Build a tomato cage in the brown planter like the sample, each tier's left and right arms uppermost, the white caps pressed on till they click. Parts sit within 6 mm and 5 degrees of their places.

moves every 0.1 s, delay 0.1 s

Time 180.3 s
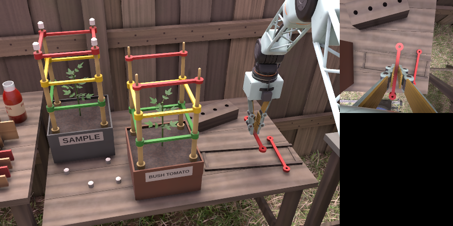C536 R588710521501600501599499513010e585550429

R471453496
R471453496499499500500
R471454495
R470453494499498500500
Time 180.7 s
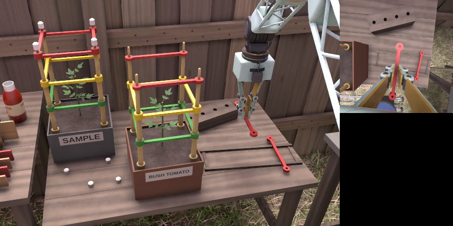C536 R574687520500600502599499515010e576533421

R470454495
R470455495
R471455496498499501500
R470454495
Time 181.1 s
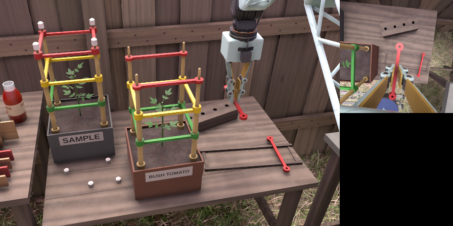C536 R562670518501600501599499516010e570525416

R470454495499499501500
R470455495
R470455495499499500500
R471454496499498500500
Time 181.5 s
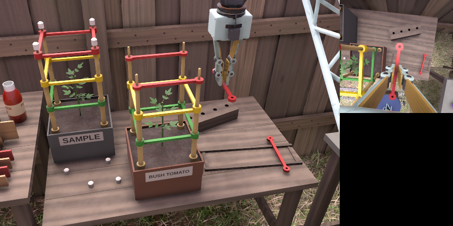C536 R550650516500600501598500518010e564517409

R472453496
R473453497
R471453496499499501500
R470456495
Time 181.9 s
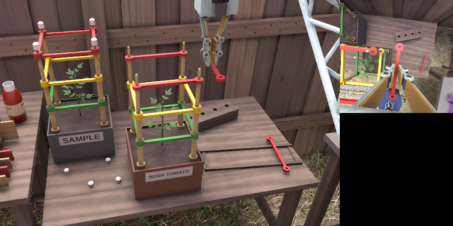C536 R536627515500600501598500520010e556510403

R469463494499499500500
R469470492500498500500
R473481492
R481492493
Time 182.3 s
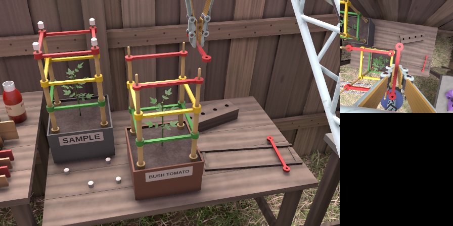C536 R523612513501600501598499522010e550507399

R489500497
R496502499499500501500
hold
R500500500
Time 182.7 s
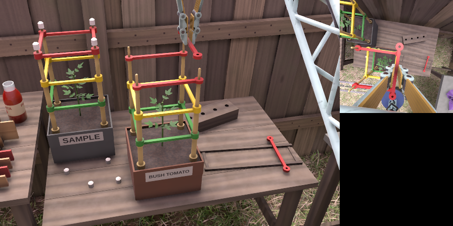C536 R519612511501600500598499522010e549507399

hold
R501500497
R503500491
R504500487
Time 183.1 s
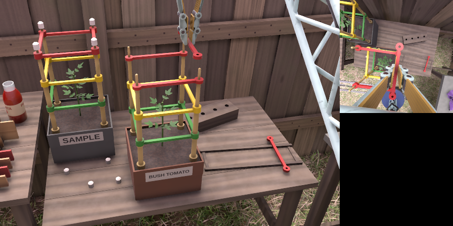C536 R519612511500600500598500522010e549507398

R504502485
R503505488
R502507492
R501510497
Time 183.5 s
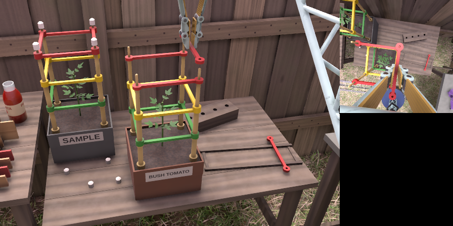C536 R520613505500600501598500522010e550501394

R500512499
R500516500
R500521500
R500522500
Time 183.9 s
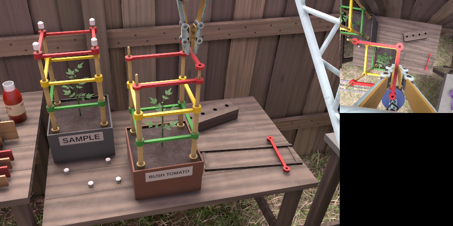C536 R520619505500600500598500522010e550503395

R500519500
R500511500
R500505500
hold
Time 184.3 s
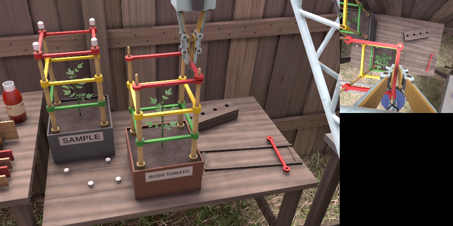C536 R520626505500600500598500522010e549504396

hold
R500499500500500500510
hold
hold
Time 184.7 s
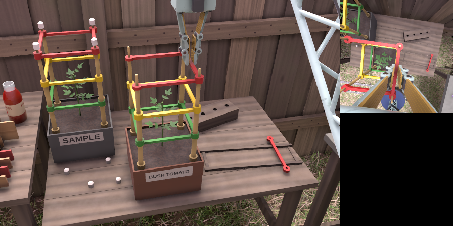C536 R520626505500600500598500522010e549504396

hold
R500498500
R500487500
R502478500
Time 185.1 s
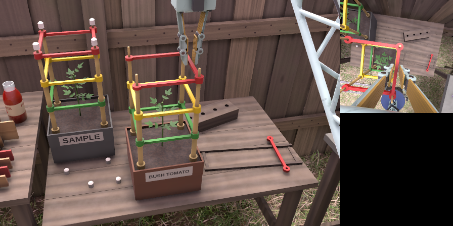C536 R520626505500600500598500522021e549504396

R510478502
R521489506
R533507509499501500500
R541521511
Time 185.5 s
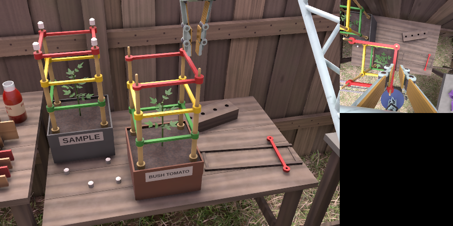C536 R524618505500600501598500522021e552502395

R540533511500501500500
R537538510500501500500
R534541508
R534543509501501499500
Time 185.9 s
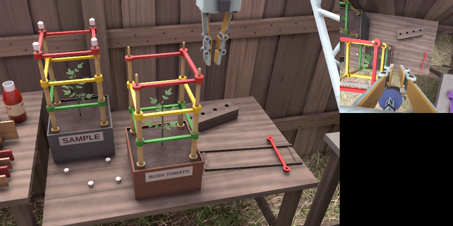C536 R541630509499600499598501520021e561506400

R534544508501502499500
R533542509
R534542509
R534542509501501500500
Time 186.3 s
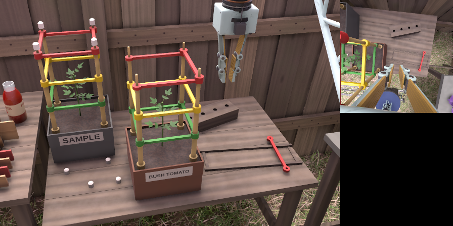C536 R558651513500600499598501519021e569515409

R535542509
R535542509501502499500
R535541508
R534541509
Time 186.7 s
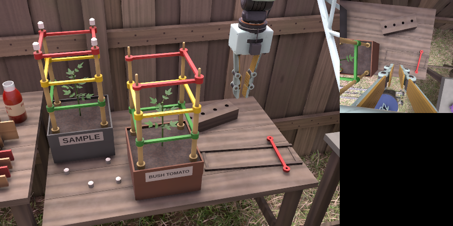C536 R571667515499600499599501517021e576522414

R535542509501501499500
R534543509
R534543509501502500500
R533543509
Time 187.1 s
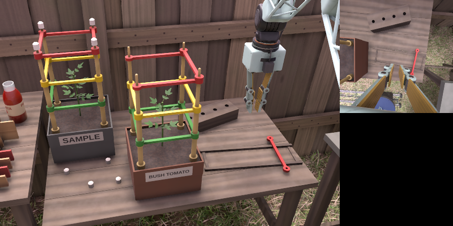C536 R587687518500600498599501515021e586538423

R534543509502501499500
R534542508502501499500
R535541509
R534542509501501499500
